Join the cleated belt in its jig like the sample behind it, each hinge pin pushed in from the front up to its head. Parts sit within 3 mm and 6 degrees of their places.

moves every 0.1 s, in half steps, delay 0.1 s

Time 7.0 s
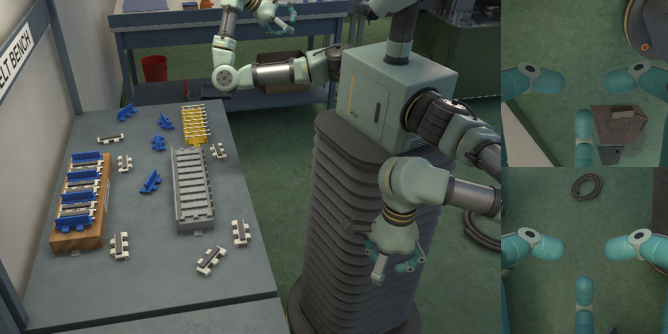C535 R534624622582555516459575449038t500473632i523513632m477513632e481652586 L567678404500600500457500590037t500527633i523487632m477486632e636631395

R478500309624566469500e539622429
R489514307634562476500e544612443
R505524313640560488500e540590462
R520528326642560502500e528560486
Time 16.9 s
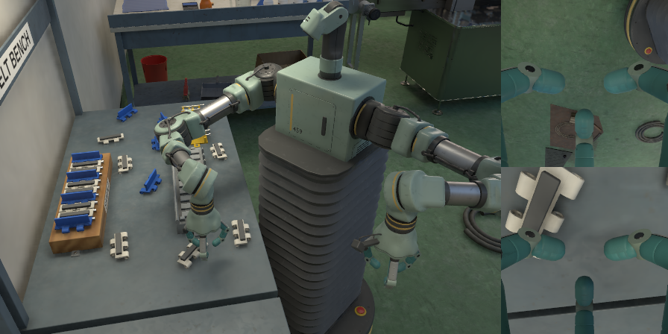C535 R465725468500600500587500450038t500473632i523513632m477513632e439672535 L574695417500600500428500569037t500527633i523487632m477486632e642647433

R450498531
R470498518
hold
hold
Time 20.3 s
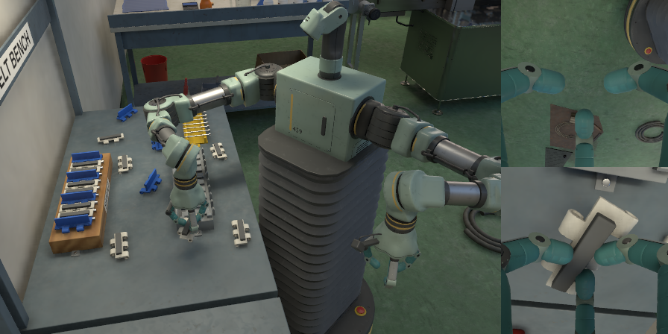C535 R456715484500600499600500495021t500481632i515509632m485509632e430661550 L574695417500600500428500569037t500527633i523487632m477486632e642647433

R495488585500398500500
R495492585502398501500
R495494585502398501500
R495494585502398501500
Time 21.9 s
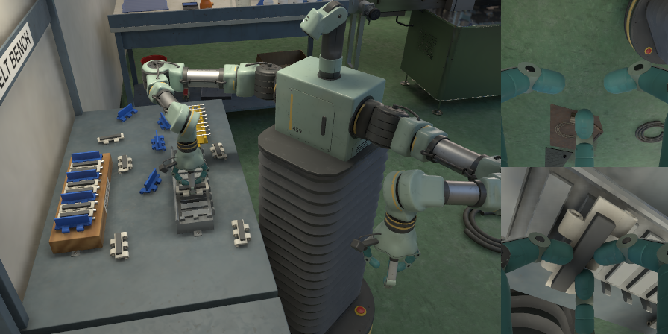C535 R452717526500600500482500598021t500480632i515509632m485509632e423651590 L574695417500600500428500569037t500527633i523487632m477486632e642647433

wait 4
R500498500
hold
hold
hold
R502504501503500500500
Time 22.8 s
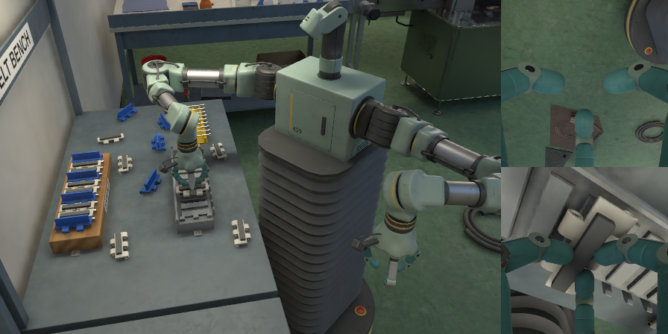C535 R452718525500600500482500598021t500480632i515509632m485509632e423651589 L574695417500600500428500569037t500527633i523487632m477486632e642647433

R503508500504500501500
R503514500504500501500
R502518501
R500520503
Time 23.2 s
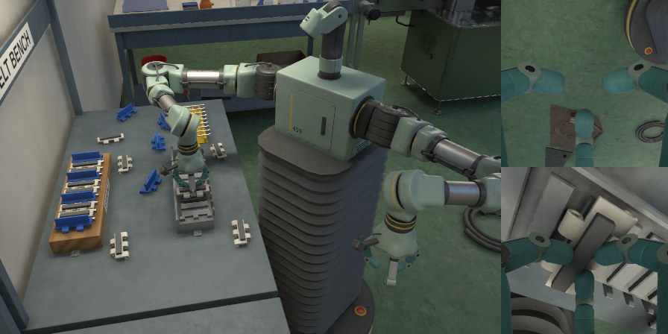C535 R453720525500600502482498598021t500480632i515509632m485509632e423652587 L574695417500600500428500569037t500527633i523487632m477486632e642647433

R500522503
R500518503500500500500
R500516503
R502510501
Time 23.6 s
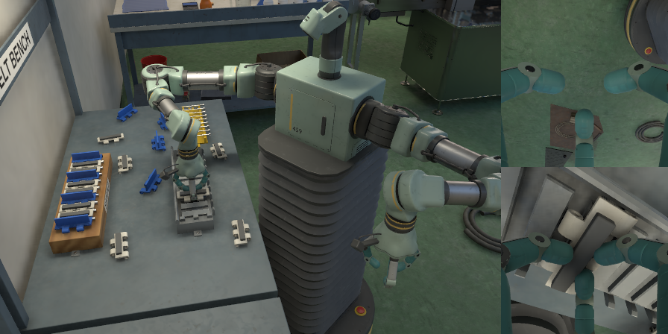C535 R452723525500600502482498598021t500480632i515509632m485509632e423653587 L574695417500600500428500569037t500527633i523487632m477486632e642647433

hold
hold
hold
Rt500502499i500498499m500498499
Rt500501500i500499500m500499500
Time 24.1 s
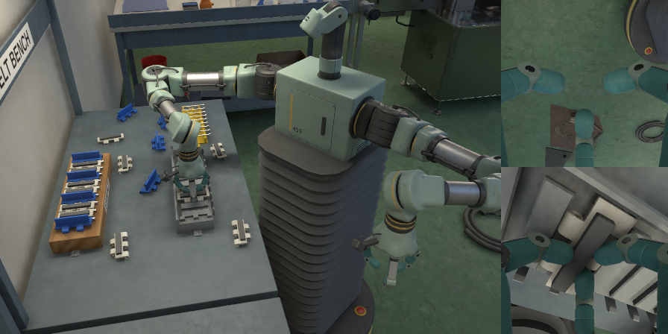C535 R453724525500600502482498598021t500480632i515509632m485509632e423654587 L574695417500600500428500569037t500527633i523487632m477486632e642647433

Rt500499500i501500500m499500500
Rt500498500i502501500m498501500
Rt500497500i503502500m496502500
Rt500496500i504502500m495502500
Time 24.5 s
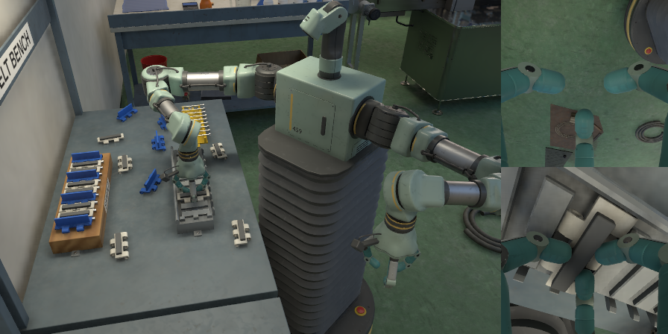C535 R453724525500600502482498598025t500478632i517510632m483510632e423654587 L574695417500600500428500569037t500527633i523487632m477486632e642647433

Rt500495500i506503500m494503500
hold
hold
hold
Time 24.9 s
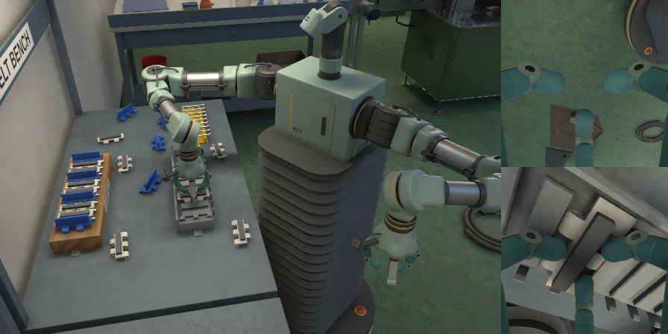C535 R453724525500600502482498598036t500474632i522513632m478512632e423654587 L574695417500600500428500569037t500527633i523487632m477486632e642647433

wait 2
R500494503
R500488503
R499478502
R497466500500502500500
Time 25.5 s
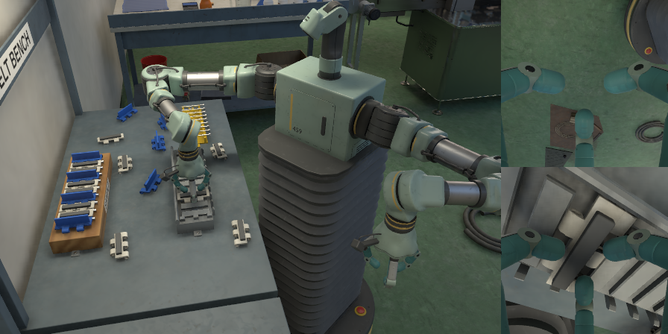C535 R453723525500600502482498598037t500473632i523513632m477513632e423654587 L574695417500600500428500569037t500527633i523487632m477486632e642647433

R492456494500508500500
R474458478500524500500
R452466458499542502500
R427484434499564502500
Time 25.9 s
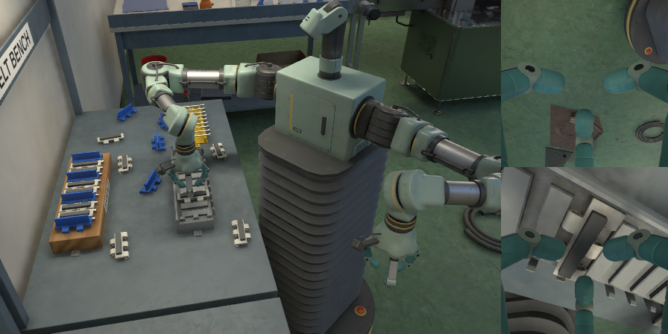C535 R449717522500600502493498600037t500473632i523513632m477513632e423650586 L574695417500600500428500569037t500527633i523487632m477486632e642647433

R408498419499578502500
R397510410499588502500
R394516408499592502500
R393516405498594503500
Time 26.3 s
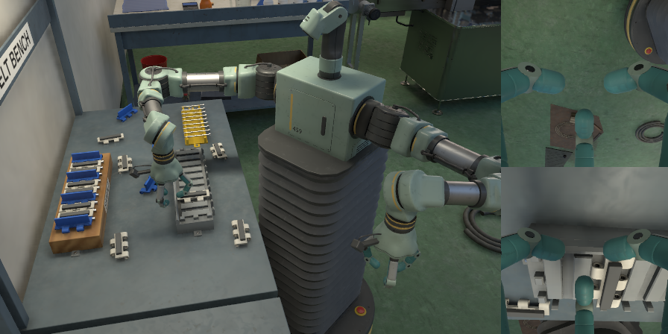C535 R433717507501600502540498592037t500473632i523513632m477513632e424653576 L574695417500600500428500569037t500527633i523487632m477486632e642647433

R393518405498594503500
R395518406496592502500
R398518409496588502500
R410520420498580503500
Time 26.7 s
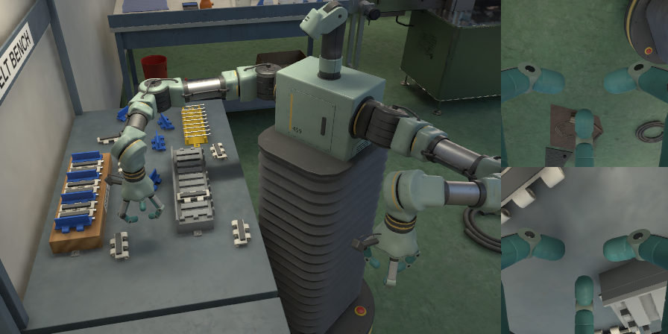C535 R415721491501600501581499558037t500473632i523513632m477513632e427656560 L574695417500600500428500569037t500527633i523487632m477486632e642647433

R423518432498568503500
R445520453498548503500
R464518471498532503500
R482514487499516502500
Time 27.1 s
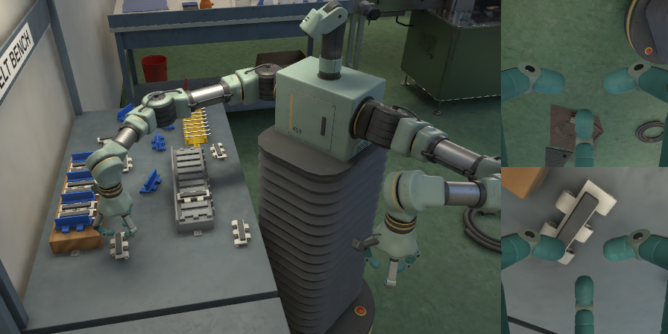C535 R404724480500600500596500529037t500473632i523513632m477513632e432659546 L574695416500600500428500569037t500527633i523487632m477486632e642647433

hold
hold
hold
hold
R501508506t500502500i499500500m501500500
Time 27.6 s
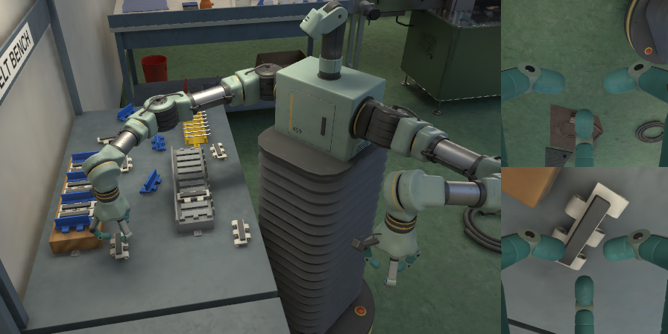C535 R403725480500600500597500526037t500473632i523513632m477513632e433660544 L574695417500600500428500569037t500527633i523487632m477486632e642647433

R499520509t500504499i497498499m503498499
R500532510t500501500i499500500m501500500
R500538507t500503499i497498499m503498499
R501536506t500499500i499500500m500500501
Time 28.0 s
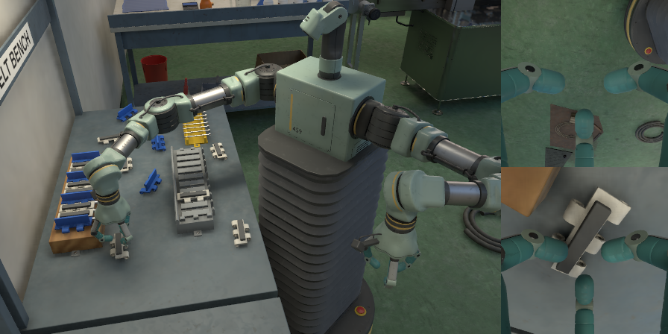C535 R403729480500600500597500526033t500475632i521512632m479512632e433662545 L574695417500600500428500569037t500527633i523487632m477486632e642647433

R500532503t500502499i497498499m503498499
R500518503t500499501i501501501m499501501
Rt500500501i501500501m499500501
Rm499501501
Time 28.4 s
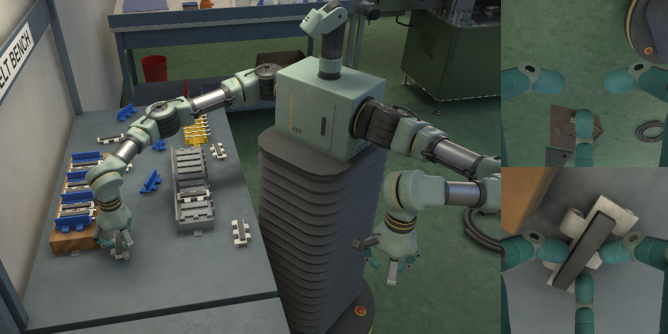C535 R403734480500600500597500526031t500476632i520512632m480512632e433665544 L574695417500600500428500569037t500527633i523487632m477486632e642647433

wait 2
R501498506
Rt500505500i497498500m503498500
Ri496498500m504497500
Rt500505500i496498500
Rt500499500i500501500m504497500
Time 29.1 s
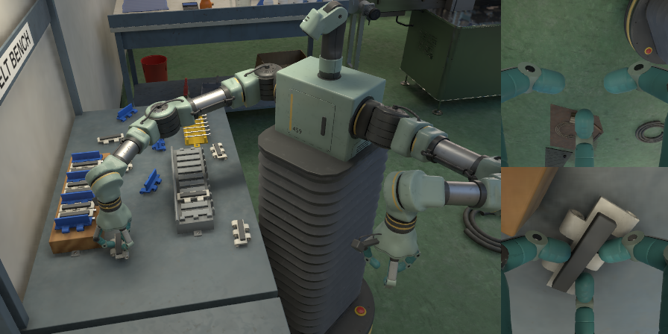C535 R403734480500600500597500526027t500479633i519511632m481511632e433666544 L574695417500600500428500569037t500527633i523487632m477486632e642647433

Rt500501499i498499499m502499499
Rt500502498i497497498m503498498
R500496503t500503498i497498498m501499498
R502488504t500504498i497498499m502498499
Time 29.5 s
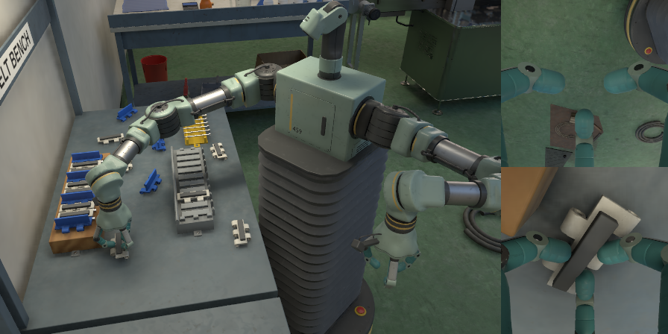C535 R403734480500600500597500526024t500479633i517510632m484510632e433666544 L574695417500600500428500569037t500527633i523487632m477486632e642647433

R502476504i498498499m501498499
R502458504i498498499m502498499
R505444506499498502500i498498499m502498499
R521426515499484502500
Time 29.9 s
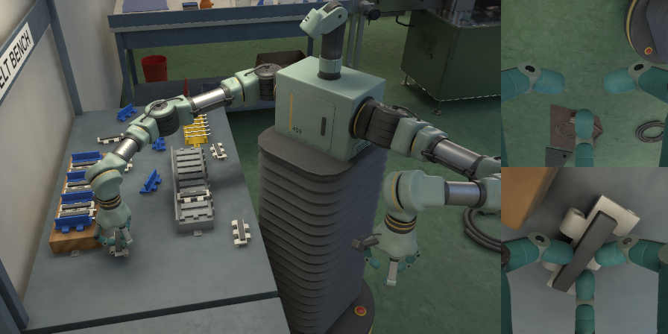C535 R403731480500600500597500526021t500480632i515509631m485509632e432662545 L574695417500600500428500569037t500527633i523487632m477486632e642647433

R540418529500468500500m502498499
R568426549500444500500
R592444567500424500500
R608464579501412498500
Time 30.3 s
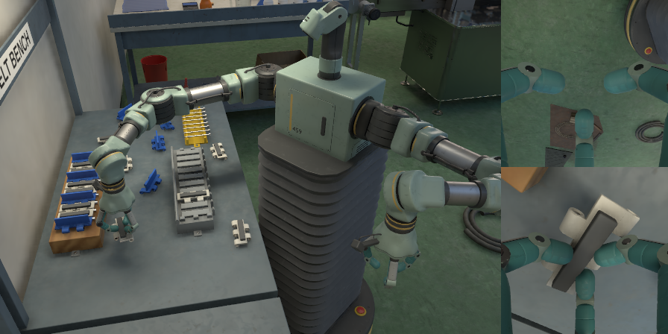C535 R410718485499600499589501546020t500480632i515509631m486509631e427654557 L574695417500600500428500569037t500527633i523487632m477486632e642647433

R615478583501406498500
R618486583501404498500e485494575
R618490583501402498500e490492565
R616490582501402498500e492494559
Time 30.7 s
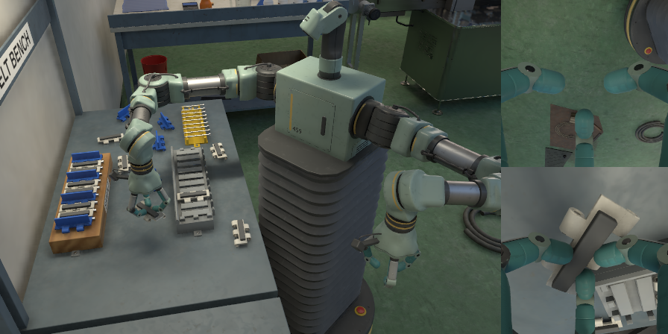C535 R429715499499600499553501585020t500480632i514509631m486509631e424652571 L574695417500600500428500569037t500527633i523487632m477486632e642647433

R614492581501404498500e496488546
R605496574501414498500
R590506563501426498500
R563518546501448498500
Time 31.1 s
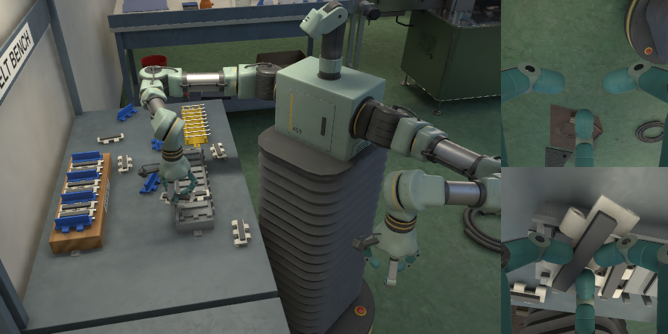C535 R446714510499600499507501600020t500480632i514509631m486509631e424650577 L574695417500600500428500569037t500527633i523487632m477486632e642648433

R539524528500466500500
R518520513
R508510506
hold
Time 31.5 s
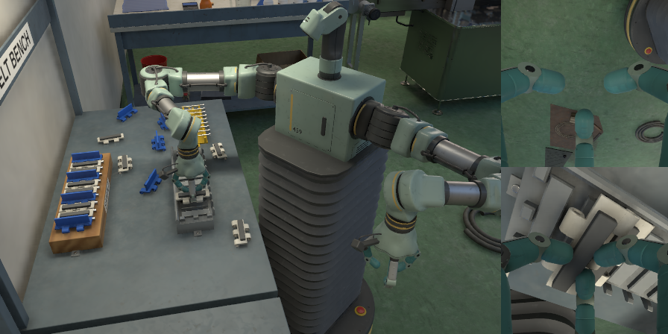C535 R454717516499600499482501598020t500480632i514509631m486509631e423652579 L574695417500600500428500569037t500527633i523487632m477486632e642648433

hold
hold
R502502501
R502508501502500501500
R502514501
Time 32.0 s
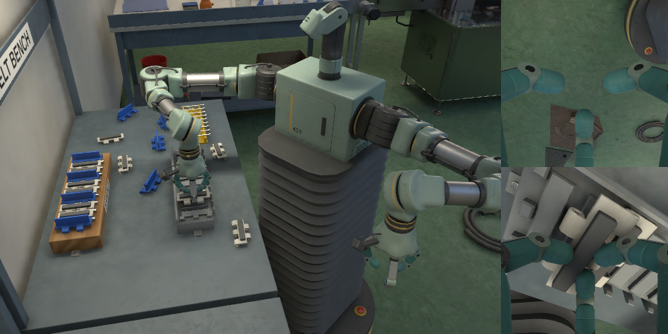C535 R454718516499600499482500598020t500480632i514509631m486509631e423652579 L574695417500600500428500569037t500527633i523487632m477486632e642648433

R502518501
R502520501
R502520501
R500520503
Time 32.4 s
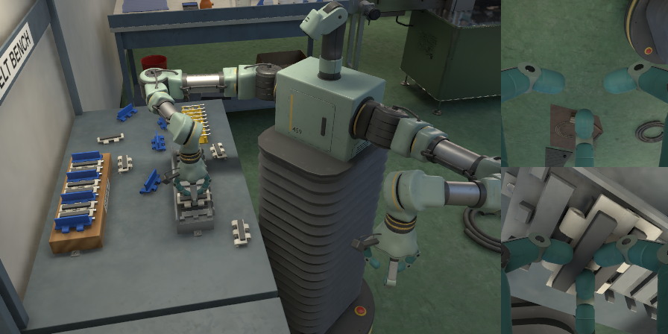C535 R454721516499600500482499598020t500480632i514509631m486509631e423653578 L574695417500600500428500569037t500527633i523487632m477486632e642648433

R500516503
R500510503
hold
hold
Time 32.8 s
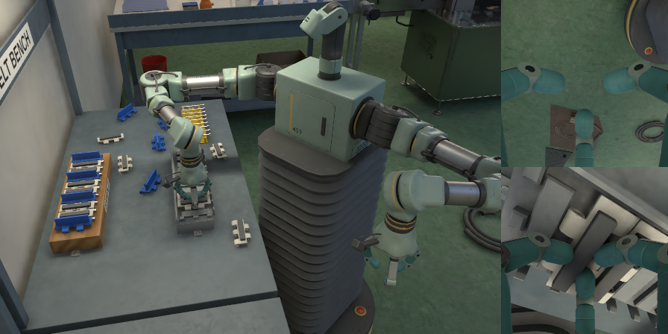C535 R455724516499600500482500598020t500480632i514509631m486509631e423655578 L574695417500600500428500569037t500527633i523487632m477486632e642648433

hold
Rt500502499m501498499
Rt500501500i500499500m500499500
Rt500499500i501500500m499500500
Rt500498500i502501500m498501500
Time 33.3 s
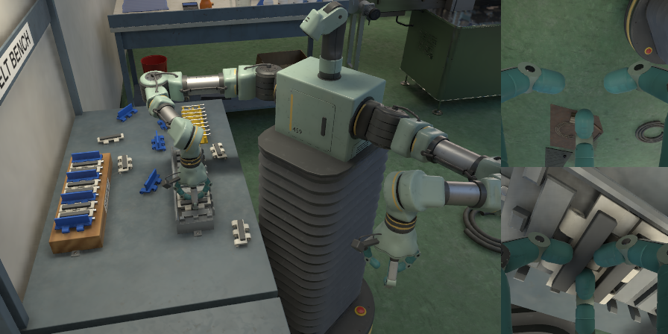C535 R455724516499600500482499598020t500480633i514509631m486509631e423655578 L574695417500600500428500569037t500527633i523487632m477486632e642648433

Rt500497499i503502500m497502500
hold
Rt500499500
Ri502501500m497502501
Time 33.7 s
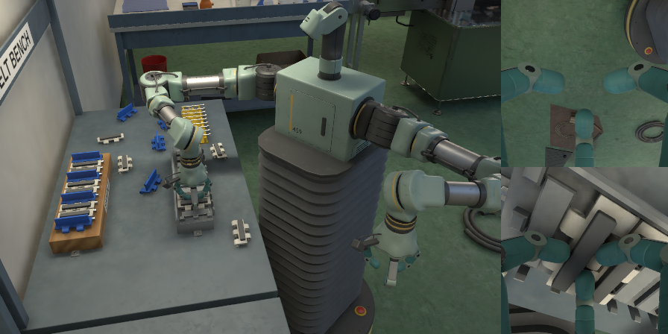C535 R455724516499600500482499598025t500477632i517510631m484510631e423655578 L574695417500600500428500569037t500527633i523487632m477486632e642648433

hold
hold
R499496504m498502501
R499488504
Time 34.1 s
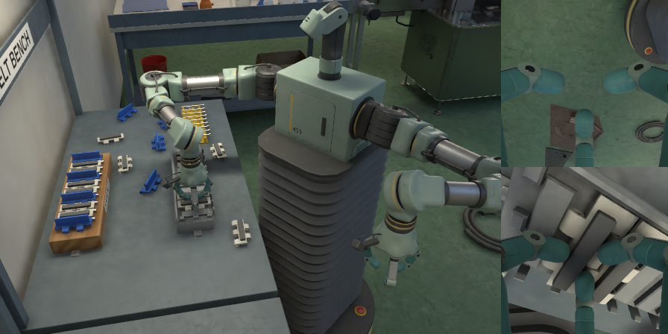C535 R455724516499600500482499598027t500477632i518511631m483510631e423655578 L574695417500600500428500569037t500527633i523487632m477486632e642648433

R499478504m498502501
R499464504498498499500
R493454510500492500500i501500501
R473456527500476500500
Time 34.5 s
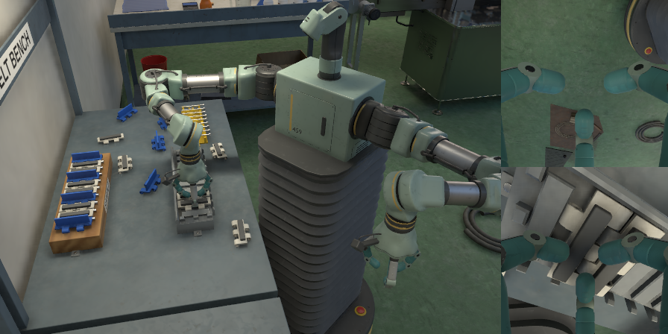C535 R454719516499600500481500598029t500477632i518511631m481512632e423653579 L574695417500600500428500569037t500527633i523487632m477486632e642648433

R450466548500458500500
R422484574500438500500i501500501m499500501
R403500590500422497500
R390512603501412498500
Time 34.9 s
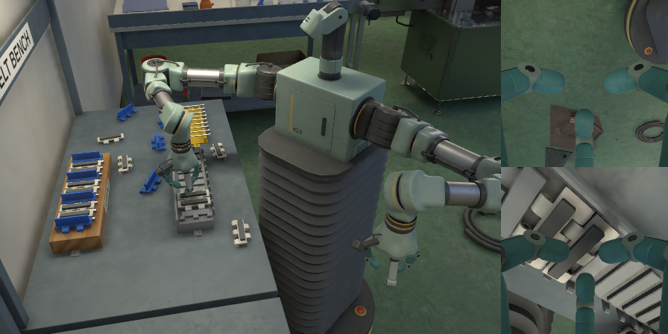C535 R443716526499600500452500588030t500477632i519511632m480512633e424648593 L574695417500600500428500569037t500527633i523487632m477486632e642648433

R388518606501408498500
R388520606500406500500
R393518603500408500500
R404518591500418500500
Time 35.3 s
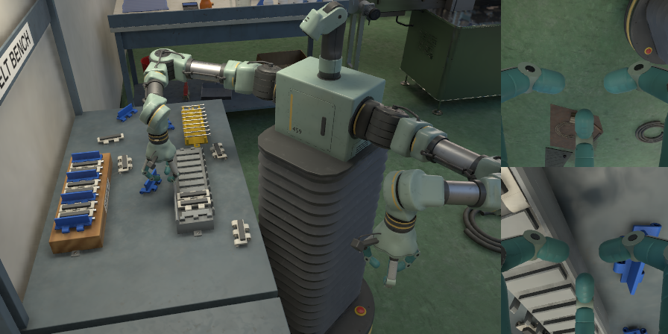C535 R426719541500600500418500557030t500477632i520511632m480512633e427649609 L574695417500600500428500569037t500527633i523487632m477486632e642648433

R422518577500432500500
R444520553500450500500
R464520536499468502500
R481514519499482502500
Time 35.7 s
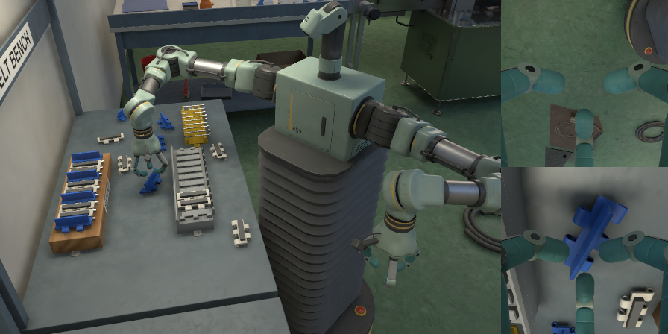C535 R413723553501600500402501521030t500477632i520511632m480512633e431650621 L574695417500600500428500569037t500527633i523487632m477486632e642648432

hold
hold
hold
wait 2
R502514501t500504500i496498500m504497500
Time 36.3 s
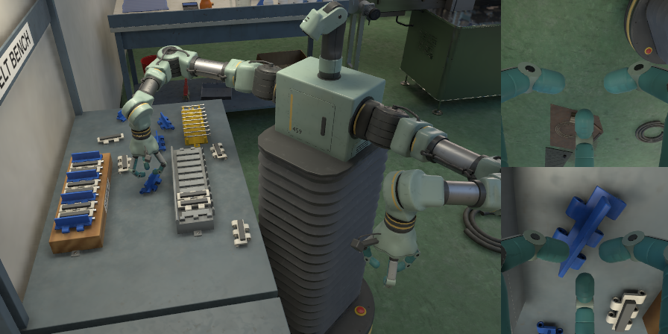C535 R412724554500600499402501518030t500477632i520511632m480512633e431651621 L574695417500600500428500569037t500527633i523487632m477486632e642648432

R502532501502502501500t500502500i498499499m502498499
R503544502t500503499i496498498m504497498
R502542501t500499500i499500500m501500500
R502528501t500501499i497499499m503498499
